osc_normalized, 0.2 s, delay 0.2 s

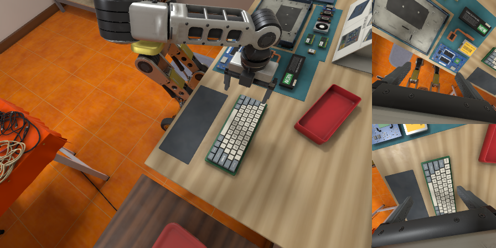R 412 -420 957, 1 0 -100, 96 -29 1, 110. L 403 -14 1090, 0 0 -100, 0 -100 0, 110. Base. Camera 363 -791 1424, -20 43 -88, 97 23 -11

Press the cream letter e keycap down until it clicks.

[-0.037, 0.012, 0.030, 0.000, 0.000, 0.000, -0.99, 0.000, 0.000, 0.000, 0.000, 0.000, 0.000, -1.00, 0.000, 0.000, 0.000]
